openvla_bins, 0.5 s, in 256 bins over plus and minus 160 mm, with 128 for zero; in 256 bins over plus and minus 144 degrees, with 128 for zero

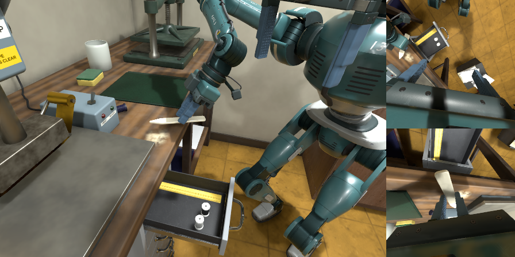R -30 -34 591, -57 72 39, 21 59 -78, 22. L 143 -96 308, -4 80 59, 52 52 -68, 110. Camera 672, 4 -80 -59

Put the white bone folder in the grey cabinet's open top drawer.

202 156 110 126 136 132 1 128 128 128 128 128 128 255
